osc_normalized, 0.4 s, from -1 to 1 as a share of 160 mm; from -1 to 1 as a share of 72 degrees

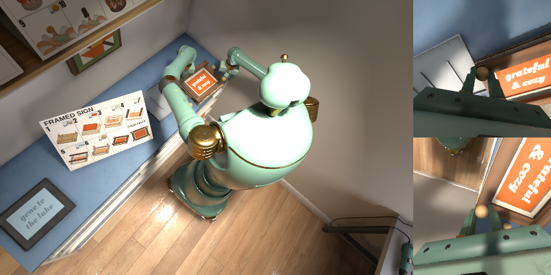R 512 -190 838, 0 -1 -100, 51 86 -1, 27. L 568 71 837, 0 0 -100, -19 -98 0, 27. Base. Camera -138 515 1986, 25 -35 -90, -37 -89 24

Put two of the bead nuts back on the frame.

[-0.001, -0.003, -0.002, 0.000, -0.003, -0.664, 1.00, 0.000, 0.003, 0.001, -0.003, -0.004, -0.665, 1.00, 0.000, 0.000, 0.000]
